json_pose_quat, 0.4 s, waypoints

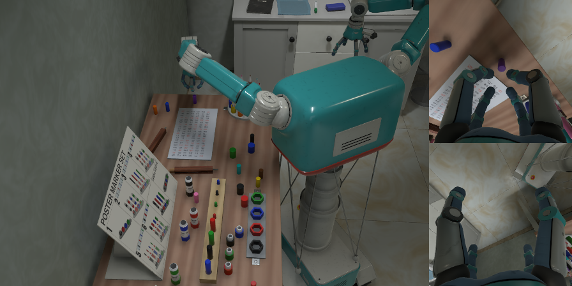R 342 -320 225, 0 0 -100, 31 95 0, 126, tips 0 -73 123, 72 0 123, 0 72 123, -72 0 123. L 591 331 98, -1 0 -100, 88 -47 -1, 31, tips 0 22 123, 23 0 123, 0 -22 123, -22 0 123. Base. Camera -950 879 1259, 68 -28 -68, -41 -91 -4
{"right": {"position": [0.342, -0.320, 0.225], "rotation": [0.002, 0.157, 0.988, 0.001], "gripper": 0.126, "thumb": [0.000, -0.073, 0.123], "index": [0.072, 0.000, 0.123], "middle": [0.000, 0.072, 0.123], "ring": [-0.072, 0.000, 0.123]}, "left": {"position": [0.591, 0.331, 0.098], "rotation": [0.002, -0.857, -0.516, 0.003], "gripper": 0.031, "thumb": [0.000, 0.022, 0.123], "index": [0.023, 0.000, 0.123], "middle": [0.000, -0.022, 0.123], "ring": [-0.022, 0.000, 0.123]}, "base": [0.000, 0.000, 0.000]}

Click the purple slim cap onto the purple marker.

{"left": {"position": [0.591, 0.328, 0.040], "rotation": [0.002, -0.857, -0.516, 0.002], "thumb": [0.000, 0.021, 0.122], "ring": [-0.023, 0.000, 0.123]}}
